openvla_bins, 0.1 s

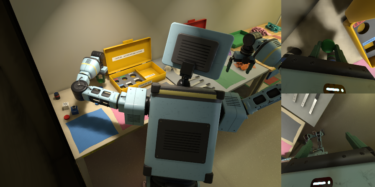R 595 -140 1137, -4 74 67, 99 10 -5, 110. L -304 -102 1416, -3 75 67, 95 23 -21, 43. Base. Camera 1742, 4 -75 -67

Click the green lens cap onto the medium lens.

128 128 128 128 128 128 255 129 130 120 128 128 128 76 128 128 128
